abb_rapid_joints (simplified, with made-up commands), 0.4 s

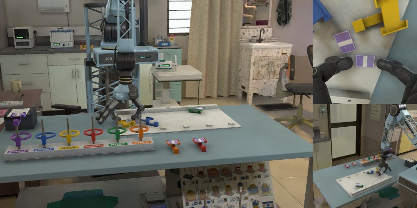R joints 1 42 -4 128 6 9 77, 546 -42 11, 0 -3 -100, 6 -100 3, 47, tips 0 -36 158, 30 124 157, 0 34 160, -30 125 157. Torso joints 603. Base. Camera 2092 -330 524, -93 26 -27, 27 96 -1
MoveAbsJ [0.5,42.1,-3.9,128.3,6.3,9.5,76.9], v10, fine, tool0;
g_MoveTo 46.9;
Set_thumb [0.0,-36.3,158.1];
Set_index [30.3,124.4,156.8];
Set_middle [0.0,33.9,160.0];
Set_ring [-30.3,124.5,157.1];
Set_torso [603.2];
Set_base [0.0,0.0,0.0];

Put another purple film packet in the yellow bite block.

MoveAbsJ [0.5,42.4,-3.9,128.2,6.4,9.4,77.0], v10, fine, tool0;
g_MoveTo 40.5;
Set_thumb [0.0,-32.3,158.2];
Set_index [30.3,124.7,156.6];
Set_middle [0.0,28.9,160.0];
Set_ring [-30.3,125.1,156.4];
